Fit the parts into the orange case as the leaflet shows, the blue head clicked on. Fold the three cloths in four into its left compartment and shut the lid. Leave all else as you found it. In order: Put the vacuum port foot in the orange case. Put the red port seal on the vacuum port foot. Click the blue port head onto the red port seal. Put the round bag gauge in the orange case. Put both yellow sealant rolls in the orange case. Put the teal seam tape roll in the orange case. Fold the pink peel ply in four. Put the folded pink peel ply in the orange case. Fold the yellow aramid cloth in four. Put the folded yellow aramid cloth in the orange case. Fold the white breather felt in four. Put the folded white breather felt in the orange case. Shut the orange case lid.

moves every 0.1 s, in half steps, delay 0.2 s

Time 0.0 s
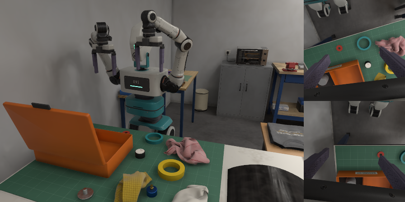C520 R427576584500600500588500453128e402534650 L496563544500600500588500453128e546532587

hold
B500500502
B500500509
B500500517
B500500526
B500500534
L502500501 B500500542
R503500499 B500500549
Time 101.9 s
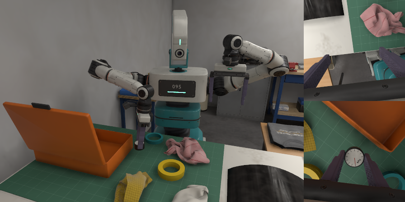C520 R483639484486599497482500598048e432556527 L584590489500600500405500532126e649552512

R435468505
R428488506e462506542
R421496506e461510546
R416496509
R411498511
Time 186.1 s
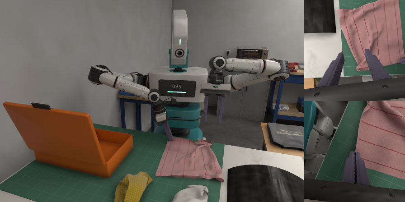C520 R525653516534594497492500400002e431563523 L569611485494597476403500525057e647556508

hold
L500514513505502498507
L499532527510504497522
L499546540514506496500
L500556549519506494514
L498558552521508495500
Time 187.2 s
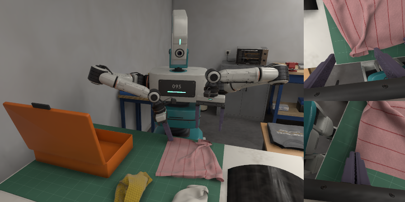C520 R525653516534594497492500400002e431563523 L569630501499600498406500533100e644561502

L500500500500500500500
hold
L500500500500498500497
L498500499500492500500
L497502501502486501500
L496504505502478501500
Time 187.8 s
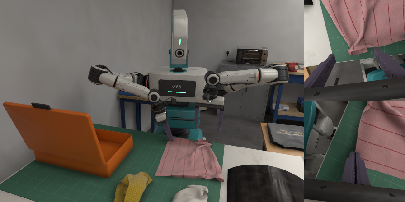C520 R525653516534594497492500400002e431563523 L569632503500600500405500532100e644561502

L495506507502472501500
L496506505502470501491
L496504505504470501486
L495504507504470501500
L494504506502470501496
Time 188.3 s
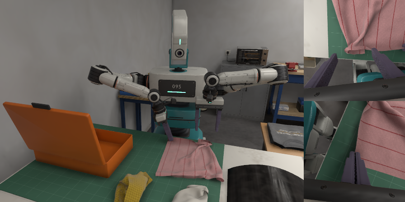C520 R525653516534594497492500400002e431563523 L568633504499600502400499509083e643561501

L494506506502470501500
L496506505504470501495
L496506505504470501500
L496504505502468501496e502492505
L495504507502470501500
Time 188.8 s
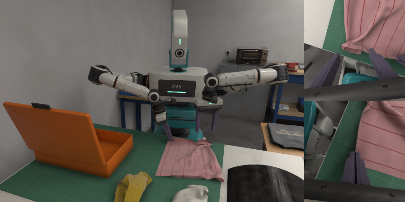C520 R525653516534594497492500400002e431563523 L566634506497600504402498480074e643561501

L495504507504470501495
L494506504503470503500
L494506504501470503495
L495504507502470501500
L495504507504470501496
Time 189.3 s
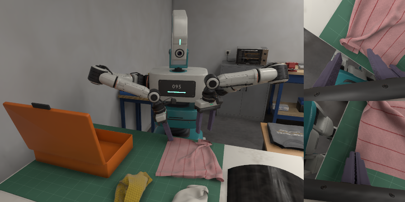C520 R525653516534594497492500400002e431563523 L565636507494600506412497452060e644560502

L496506505504470501500
L494506504502470501495
L494504504502470501500e497490503
L494504504504470501495
L496506505504470501500
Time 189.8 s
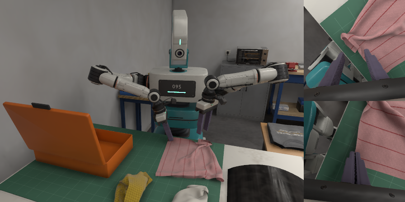C520 R525653516534594497492500400002e431563523 L564637509491599506430498428051e644559503

L496506505502470501496
L494504504502470501500
L494504506504470501500
L496504505502476501500
L499502502502484501500
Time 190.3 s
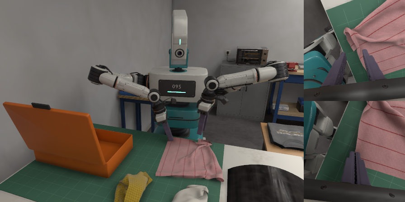C520 R525653516534594497492500400002e431563523 L562638510489599506454500411042e644558503

L499502502
L500500500500498500497
L500500500
hold
hold
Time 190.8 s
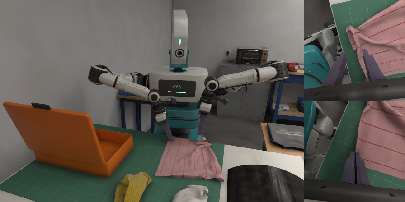C520 R525653516534594497492500400002e431563523 L562639511488599505464501407042e644558504

hold
hold
L500508500499500496500
L499516502500500489492
L499522502500502481500
L502526501499502478496
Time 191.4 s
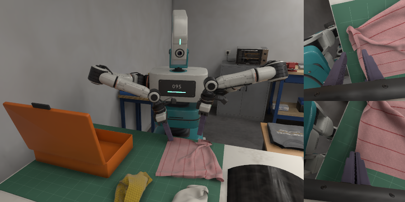C520 R525653516534594497492500400002e431563523 L562640511490599505463501407032e642557503

L502530501498500480500e440480472
L502530501498500487500e452488479
L502530501e471502486
L502530501501500498500e484504490
L502524501e487498495
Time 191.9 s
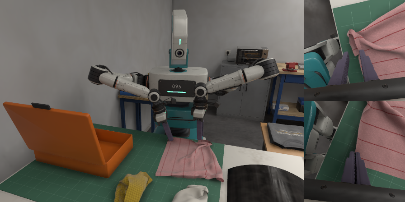C520 R525653516534594497492500400002e431563523 L562648511506600504463506407027e627553495

L500514500e489492500
L500506500e495494502
L501502498
hold
hold
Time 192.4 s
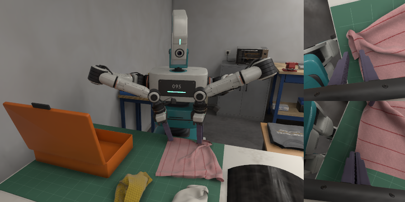C520 R525653516534594497492500400002e431563523 L562653511507600505463507407027e624552494

hold
L499500502500500500473
hold
L500500500
hold
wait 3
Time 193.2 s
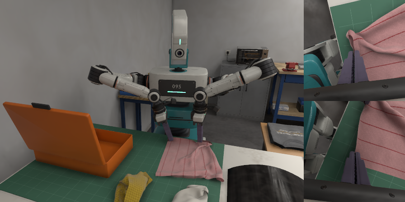C520 R525653516534594497492500400002e431563523 L562652511507600505463507407002e624552494

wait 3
L500496500500508500500
R500498500 L502492501501518503500
R500496500500502500500 L504490499503526503500
R500496500 L507488498503530503500
R501496498500502500500 L507486498505534504500
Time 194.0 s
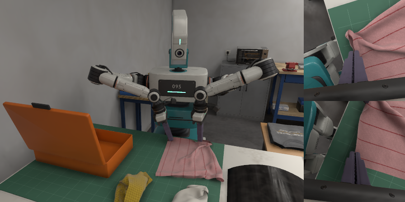C520 R525653516534594497492500400002e431563523 L563651511506600505455507411002e625552494

R501494498 L507486498505534504500
R500494500500502500500 L507488498503534503500
R500496500 L507488498503534503500
R500496500500502500500 L509490499505534504500
R501496498 L510492497505534504500
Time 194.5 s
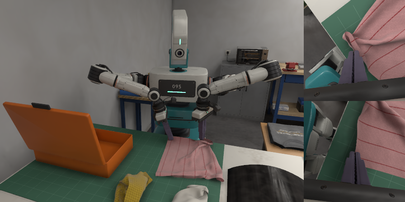C520 R525652516534594497489500401002e431562524 L565648510505600507429508430002e631555496

R500496500502502501500 L510492497503532503500
R500494500 L510492497503532503500
R500494500500502500500 L510494497503534503500e516506508
R501496498500504500500 L510496497503534503500e514504507
R500496500 L511494498501534503500
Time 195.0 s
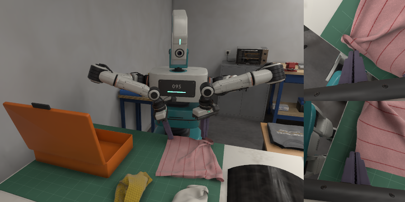C520 R525650516534594497488501401002e431562524 L567645510504599509410507457002e637558498

R500496500500502500500 L512494496501534503500
R500496500 L512496496501534504500
R501494498500502500500 L514496496501534504500
R501494498500504500500 L514496496501534503500
R500496500 L514498496501534503500
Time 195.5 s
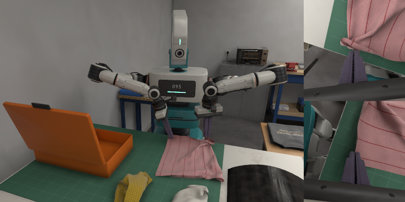C520 R525649516534594496485501401002e431561525 L570644509503600509401504488002e641561500

R500496500500502500500 L515498495501534503500
R500494500 L515498495501534503500
R500494500500502500500 L515498495501534503500
R501496498500502500500 L513498494501534503500e516504510
R501496498500502500500 L513498494501534503500
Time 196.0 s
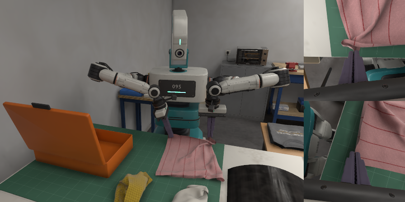C520 R525648515534594495483501401002e431560525 L574643507504599510402501521002e646564502

R500496500500502500500 L513498494501534504500
R500496500500502500500 L513500494501534504500
R500496500500502500500 L513500494498534506500
L511500493497532508500
R500498500 L509500493497532508500
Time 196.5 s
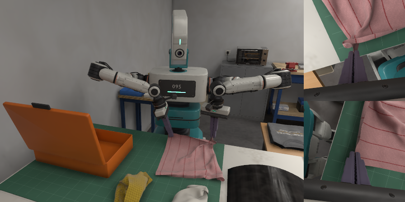C520 R525646515534594494481501402002e431559526 L578643506503600509414498551002e650567505

R501496498500502500500 L509500493497532508500
L509502493497532509500
R500498500 L510502491497534509500
R500498500 L510500491495534509500
R500496500 L510500491495532509500
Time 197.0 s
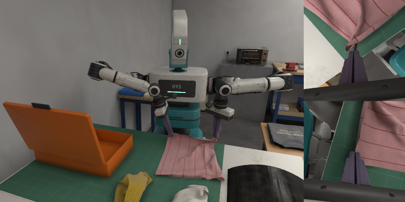C520 R525646515534594494479501402002e431559526 L581643504497600506435493575002e656572510

L509502493497532508500
R498498499 L507502492497532508500e516510521
R499498497500502500500 L508502490497534509500e517510525
L507500492497534509500
R500498500 L507500492495532509500
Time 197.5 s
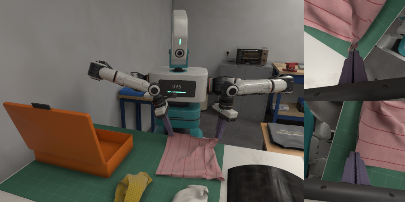C520 R525645515534594494479501402002e431559526 L583643501490599505462492592002e662577516

L505502491495532509500
R500498500 L503502491496532511500
R501498498500502500500 L504502489497532514500
L502500488497530514500
R499500497 L500500487497530514500
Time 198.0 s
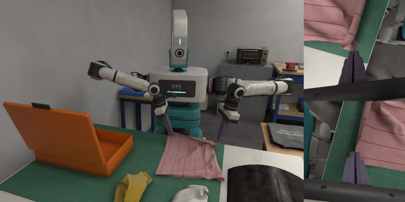C520 R525644515534594493478501402002e431558527 L584644499482598505493493600002e666581523

R497500497 L501502485495532513500
R499500497500502500500 L501502485495532513500
R499498497 L499500485495530513500
L500500489497524509500
L500500494497516508500
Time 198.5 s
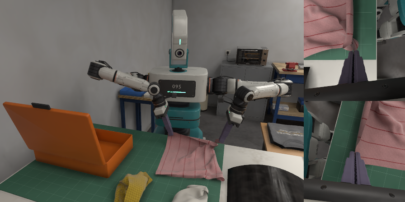C520 R524644514533594493477501403002e431558527 L585644495471595509524498597002e668585527

L499500496499508504500
hold
hold
hold
hold
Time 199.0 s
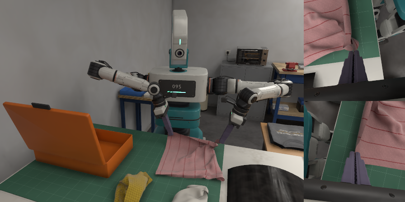C520 R524644514533594493477501403002e430558527 L585644493468594511533501594002e669585528

hold
R498488495500502500500 L496486494502500501500
R494472487498502499500 L492472487501500503500
R490456481499504497500 L490458480501502503500
R485448476499504496500e477490530 L488448474503502503500
R484444473499504496500 L485444469502500505500
R485446471499506496500 L483446469e483470475
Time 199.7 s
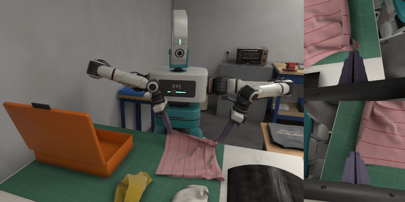C520 R523638511534594491475500403002e428557530 L583638491466593512534500594002e667583525

R487446470498506495500 L483448469501500504500
R485448469 L483448469502500505500
R483450469499504497500 L484448467
R484450467499504497500 L485450465501500503500
R483452464499502497500 L481452464501500504500
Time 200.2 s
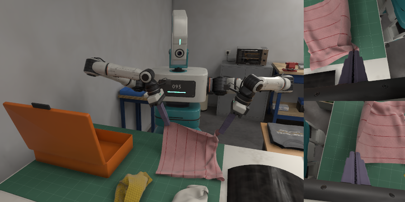C520 R519623504538592489471500404002e423556537 L579623482463592514534500594002e663576518

R484452462499502497500 L482454462
R484454461499502497500e500492506 L482454460499500502500
R483456458499502497500e503490503 L483456458501500503500
R483456458499502497500 L483456458
R484456456499502497500 L483458458499500504500
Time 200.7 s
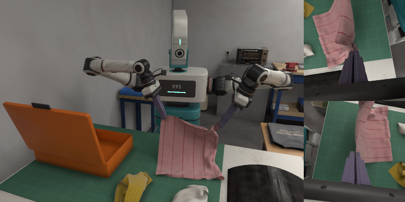C520 R514610494540591487469500405002e422555539 L574610472460591515534499594002e655570509

R482458455499502497500 L482458455499500504500
R482458455499502497500 L482458455
R482456455499502497500 L482458455501500503500
R482456455499502497500 L482456455e455472478
R481456457499502497500 L481456457499500502500
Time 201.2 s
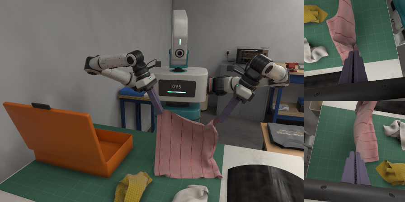C520 R509598482542590486468500405002e424554537 L569598460458589516534499594002e645564501

R482456460499502497500 L480454459499500502500
R482454460 L480454459
R482454460 L482454460
R482454460 L482454460
R484456462 L484456462
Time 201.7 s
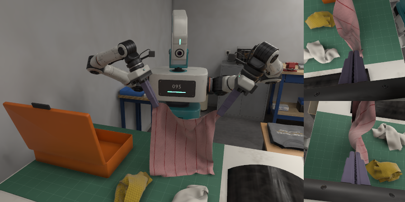C520 R504585470544589485467501406002e428552533 L564585448456588517534499594002e630557495

R485464471 L487466472
R490474481e518484498 L490476480
R497486490 L496488488
L499496497
hold
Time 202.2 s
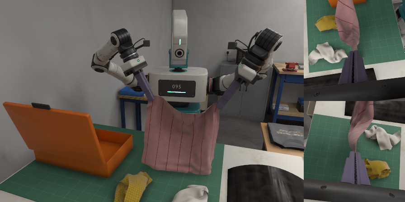C520 R499574461544589485467501406002e436548529 L560575439456588517534499594002e612551490

hold
R498500499
hold
hold
hold
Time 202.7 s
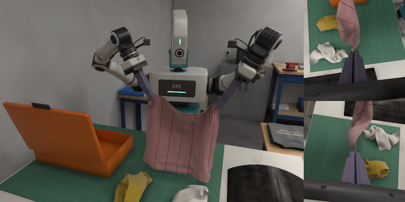C520 R500574461544589485467500406002e436548529 L560574439456588516534500594002e610551490

hold
hold
hold
hold
hold
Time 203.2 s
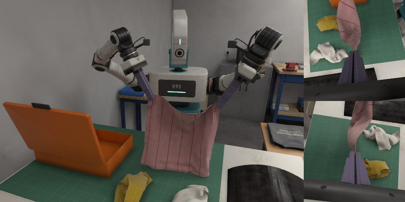C520 R499574461544589485466500406002e436548529 L560574439456588516534500594002e610551490

hold
hold
hold
hold
hold
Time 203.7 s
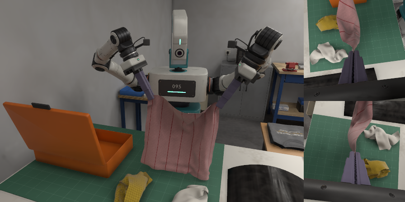C520 R500574461544589485466500406002e436548529 L560574439456588516534500594002e610551490

hold
hold
hold
hold
hold
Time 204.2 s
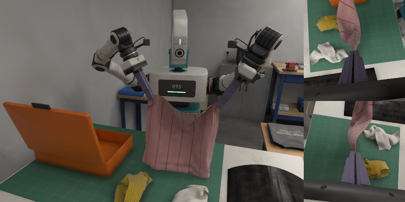C520 R500574461544589485466500406002e436548529 L560574439456588516534500594002e610551490

hold
hold
hold
hold
hold
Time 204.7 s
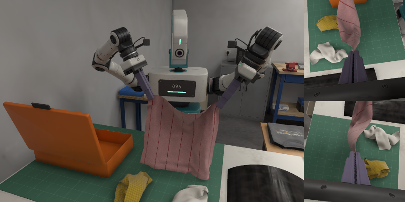C520 R500574461544589485466500406002e436548529 L560574439456588516534500594002e610551490

hold
hold
hold
hold
hold
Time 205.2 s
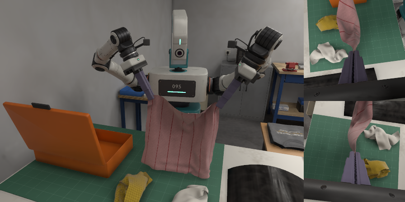C520 R500574461544589485466500406002e436548529 L560574439456588516534500594002e610551490

hold
hold
hold
hold
hold
